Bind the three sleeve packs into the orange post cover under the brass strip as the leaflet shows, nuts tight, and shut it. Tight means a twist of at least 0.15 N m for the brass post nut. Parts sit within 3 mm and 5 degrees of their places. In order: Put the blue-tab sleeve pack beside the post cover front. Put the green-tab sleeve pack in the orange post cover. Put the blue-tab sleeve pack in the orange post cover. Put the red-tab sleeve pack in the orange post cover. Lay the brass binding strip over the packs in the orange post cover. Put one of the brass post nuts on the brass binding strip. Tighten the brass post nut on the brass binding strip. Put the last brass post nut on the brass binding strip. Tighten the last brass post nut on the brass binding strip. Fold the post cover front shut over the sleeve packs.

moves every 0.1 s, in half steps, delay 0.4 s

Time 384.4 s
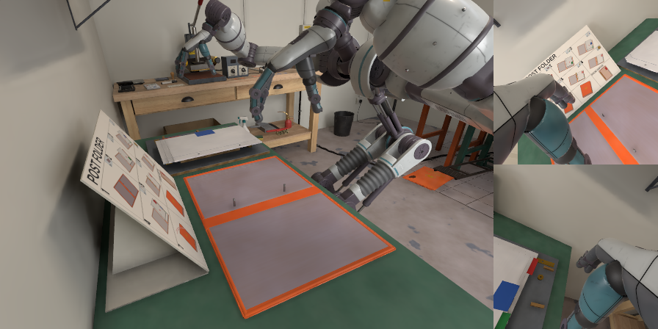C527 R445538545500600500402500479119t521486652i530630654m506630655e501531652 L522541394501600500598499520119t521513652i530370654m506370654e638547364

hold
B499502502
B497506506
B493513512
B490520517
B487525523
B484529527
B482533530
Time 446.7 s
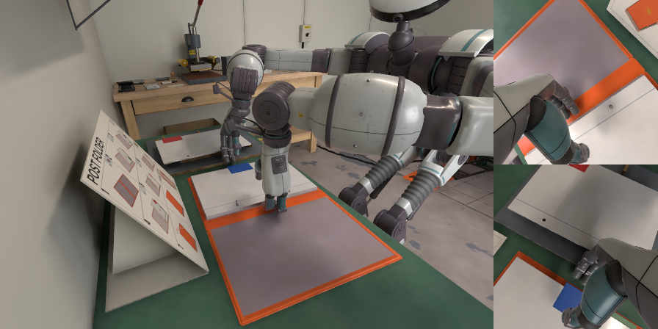C527 R483593453507579439459558570062t521518653i530598654m506602655e508528579 L508593398484574565474433570060t521482653i530402655m506400654e617537342

R431494585503498501500m501496500e523500562 L430496594497498499500e416490555
R430494588503498501500e522500560 L432496593e414484562
R435490588e525502555 L435492595498498501500
R436492588503500503500e523506549 L437492594498498501500
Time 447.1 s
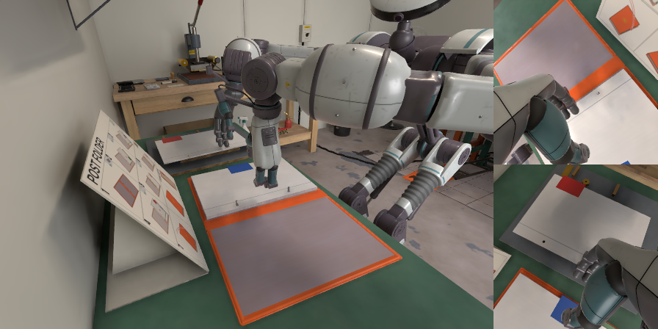C527 R476582464507580440459557571062t521517653i530598654m506600655e511524588 L500582410485575565474434570060t521482653i530402655m506401655e605532349

R435494588503500503500e524504547 L434494593496498501500
R432496587503500503500e522504541 L434496593
R432492587503500503500e523498540 L435492595498498501500
R435496588 L437498594498498501500
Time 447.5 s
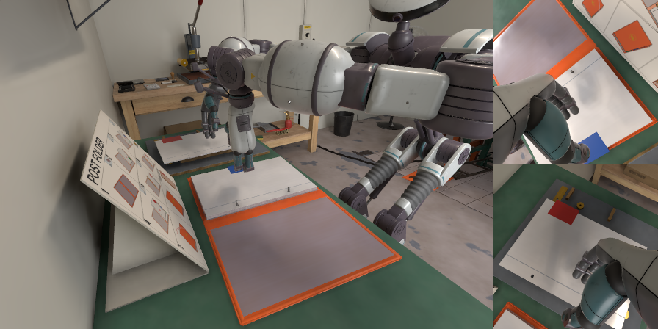C527 R461581483507581441457556571061t521517653i530598654m506599655e516524599 L486581430484576563472435571060t521482653i530402655m506401655e587529362

R434492586503500503500 L436492592496498501500
R439498582 L440496586
R450498566503500503500 L449496570498498501500
R464498547 L464498552e470492558
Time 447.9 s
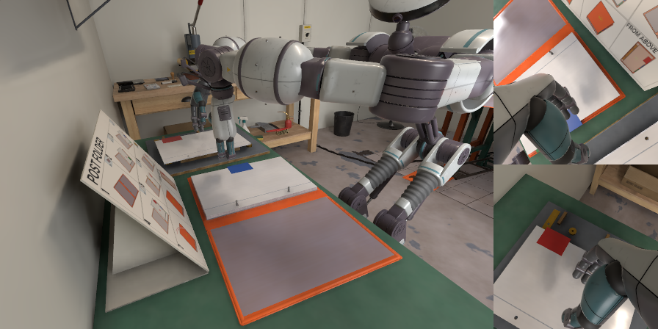C527 R447579501507582443456554572061t521517653i530598654m506599655e521525607 L472580449484577562472437572060t521482653i530402655m506401655e572527380

R483496523 L482500526
L494498507
hold
R499500498
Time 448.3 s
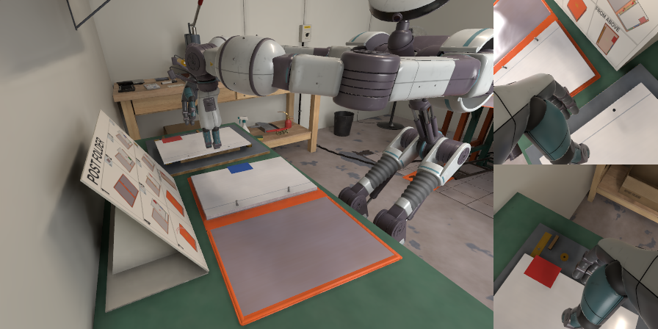C527 R436579516506583444455552573061t521517653i530598654m506599655e523526611 L461579465484578560471438573060t521482653i530402655m506401655e562526397

R498504501t500501500i500499500m500498500 L500504500t500499500i500501500m500502500
R496524500500498500500t500505500i500495500m500495500 L501524504500498500500t500495500i500505500m500505500
R495548498500494500500t500508500i500492500m500494500e497508497 L501548504500496500500m500505500
R495554498t500504500i500495500m500494500 L501556502500496500500t500495500i500505500m500505500
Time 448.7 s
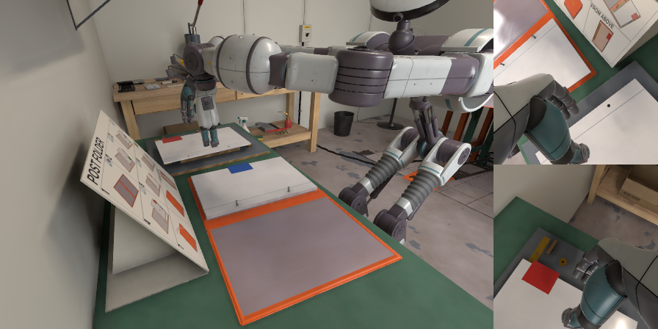C527 R436578516506583444455552573061t521517653i530598654m506599655e523526612 L461579466483578560471438573060t521482653i530402655m506401655e561526399

R495542498t500504500i500495500m500494500 L500544500t500496500i500505500m500505500
R499530498t500503500i500496500 L501532502t500497500i500505500m500505500
R503524497498498501500t500504500i500497500 L500526504t500497500
R507516491496498500500m500498500 L495516510503498503500m500501500
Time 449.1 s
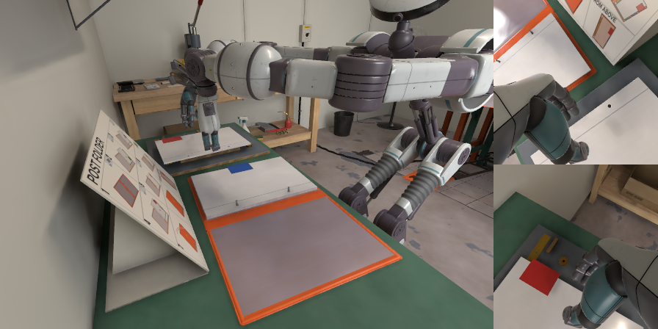C527 R435586516507583445453552572048t521523653i530592654m506592655e523528611 L461587466482578560470438572050t521478653i530407655m506407655e561530398

R507508485494498496500t500508499i500495499m500497499 L491506516508498504500t500490499i500506499m500504499e497504503
R508498480492498496500t499500500i500501500m500500499 L490500519510500503500t500499500i501500500m500501500
R509494479492498496500t500499500i500501500 L491496521508500504500t499500500i501500500m500499500
R510488481 L492488520t500503501i500501500m500501500
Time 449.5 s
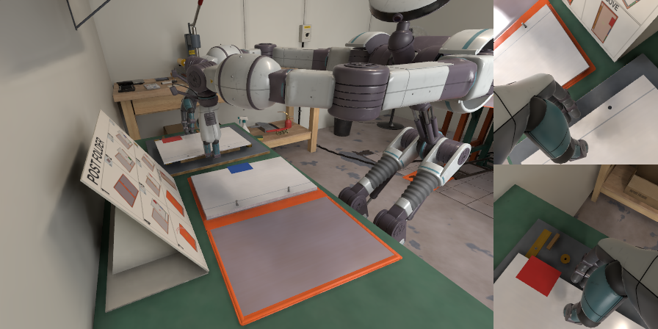C527 R435591515508582444453553571041t522527653i530588654m506588655e523530611 L460592467481577560470437571042t522474653i530412655m506411655e561534398

R507482485i500496500m500493499 L495482517t500501500i500505500
R504470488i500493500m500490499 L498470511i500508500m500506499
R503456490i500492499m500488498 L500456511i500510499m500508498
R504450492i500491499m500486498 L501450508i500512499m501509498
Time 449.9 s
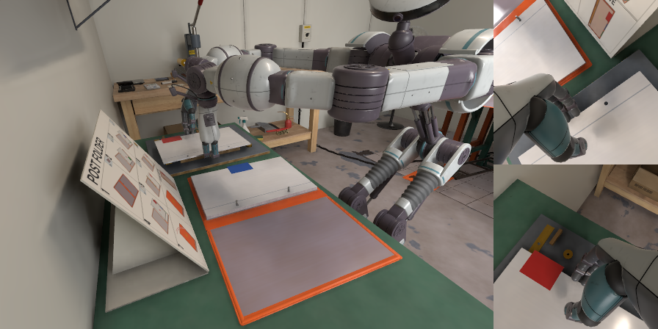C527 R436590513510580441454556569047t521528653i530594655m506596655e523530611 L459591469480575563470434569046t521472653i530405655m506406656e561534398

R505454492i500490499m500485498 L501452508504502500500i500512498m501510497
R505472492m500485497 L499470509i500512498m501510497
R505488490i500491498m500485497 L498488511i499512498
R504498488 Li499512498m500509498
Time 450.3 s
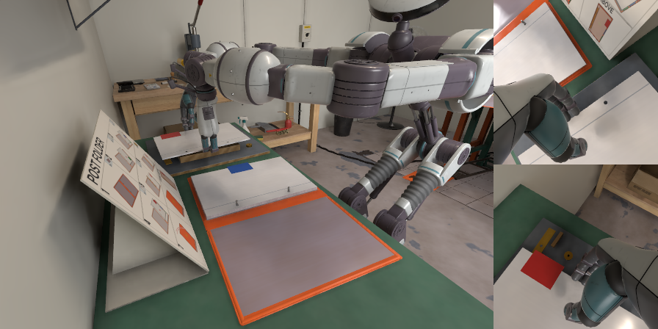C527 R436583513510580441454556569046t521528653i530592655m506595655e523528611 L459584469479575563470434569045t521472653i530406655m506407655e561530399

Ri500492498m500486496
Li500512498m500509498
R510498488m501486496 L501498515
R530498493496500500500 L518498521503502503500m500508498e506498487
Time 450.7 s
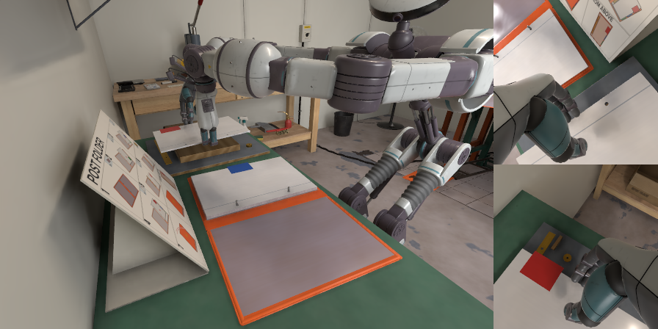C527 R436579514510580441454556569042t521528653i530589655m505591655e523527611 L459580468480575563470434569042t521472653i529410655m506410654e561529398

R556498501496502500500e524498536 L540498528503504503500i500512498e517496470
R579496507496504500500m501486496e536498551 L564496534503506503500e521498460
R595494508494504500500e541504553 L576494534503508503500
R600500493494504500500e536508546 L579498518503508503500
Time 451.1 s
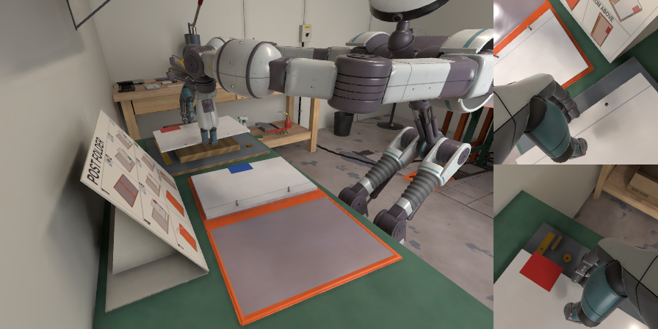C527 R437579514509580441454556569041t521528653i530588654m506590655e524527613 L460580469480575563470434569040t521472653i529411654m506412654e562528397

R598504472496504500500i500493499m500485496e523502528 L578502497503508503500
R583508437 L566508465
R565510410 L552510440
R550512394 L541512425i501513499
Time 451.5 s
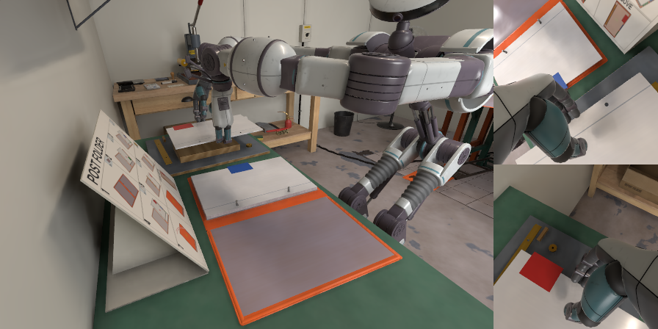C527 R454579518505580440456556570041t521528653i530588654m506590655e532528624 L475580472481575563474434570040t521472653i529411654m506412654e568527387

R543514390m501484496 L535512421m500507499e554512437
R542512389i501493499 L532510420e560506437
R542510389 L533510422
R542510389e454494427 L532512420i500514497m501507498
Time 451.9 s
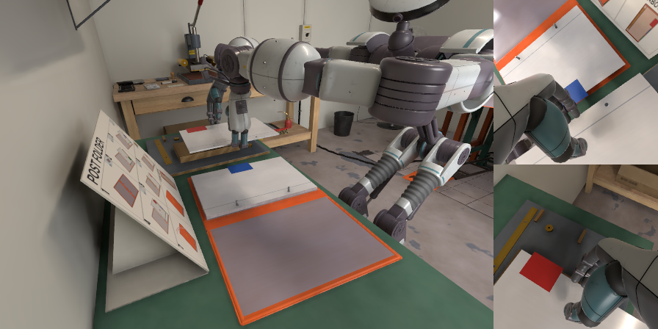C527 R467581505504580440456555571041t521528653i530588655m506590655e529527620 L488582458481575563475434571040t521472653i530411655m506412654e578530372

R542512389m500483495e457492424 L532512420e562514447
R543512390e459494424 L531512422e563510451
R540508396493498498500e463494422 L529508428m500506498e558506460
R538512407i500494498 L526512439i499514497e548512467
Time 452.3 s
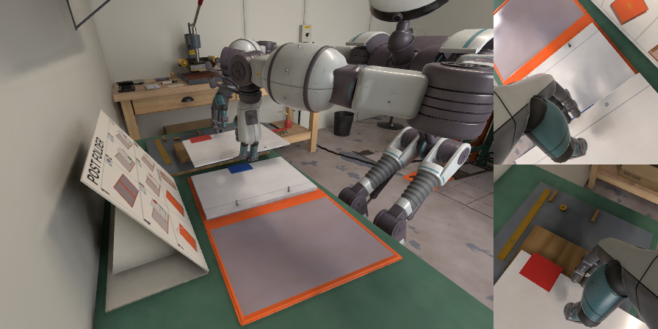C527 R474583486504580441457555571041t521528653i530588655m506590655e520526606 L495584438482575563475434571040t521472653i530411655m506412655e591532359

R531508416 L519508448m500505498
R526510426i499494499m500483495 L514510458
R523510430i499494499 L512510464
R522508432m501483495 L510510464i500514497
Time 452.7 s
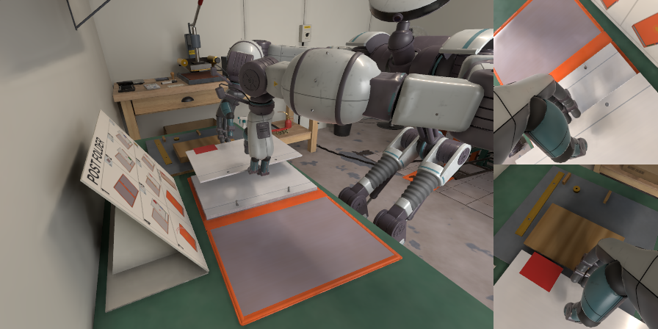C527 R480586467504580440456555571041t521528653i530588655m506589655e513524592 L502586420482575564475434571040t521472653i530411655m506413654e604533349

R522508432 L510510464
R521510437i500494499m501482495 L510510469e527504486
R521510441e488502455 L507508474m500504499
R516504458e492500467 L503504490
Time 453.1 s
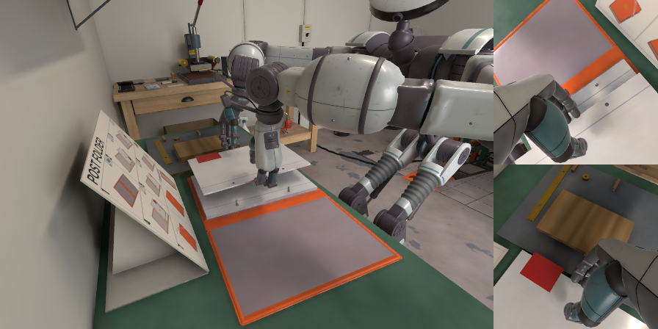C527 R484588456504580440456555571041t521528653i530588654m505589654e509525581 L505589408482575564475434571040t521472653i530411655m506412654e611534345

Re496498484 L498502507
Li500514496
Rm501482495
Lm500504500
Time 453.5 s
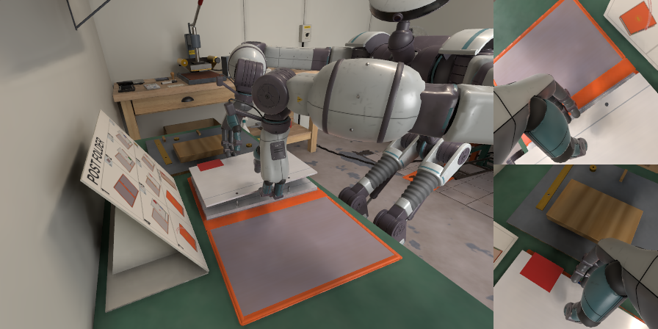C527 R486590447504580440456555571040t521528653i530588654m505589654e506525572 L507590400482575564475434571040t521472653i530411655m506412654e617535342

Ri500495500 Li500514497
R509500484i500496500m502482495 L495500517503502503500
R510502486 L495502517i500515498m500504500
R510506486496500500500 L495506517504504505500
